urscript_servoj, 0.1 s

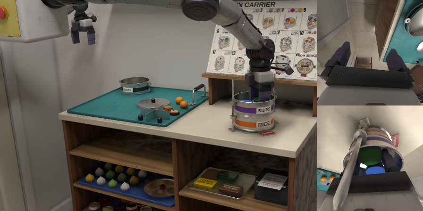R joints 77 65 -117 62 105 -54 32, 476 -626 96, 0 0 -100, -63 -78 0, 59. L joints 53 43 -50 92 64 -103 37, 559 300 239, 0 0 -100, 0 -100 0, 94. Torso joints 490. Base. Camera -860 -1215 532, 76 58 -29, 60 -80 -5
servoj([1.3474, 1.1416, -2.0391, 1.0805, 1.8350, -0.9380, 0.5565]) # right
rq_move(96) # right
servoj([0.9323, 0.7423, -0.8662, 1.6071, 1.1130, -1.8014, 0.6462]) # left
rq_move(0) # left
set_torso([0.490])
set_base([0.000, 0.000, 0.0000])

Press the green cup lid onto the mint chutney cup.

servoj([1.3495, 1.1431, -2.0390, 1.0830, 1.8333, -0.9394, 0.5580]) # right
rq_move(69) # right
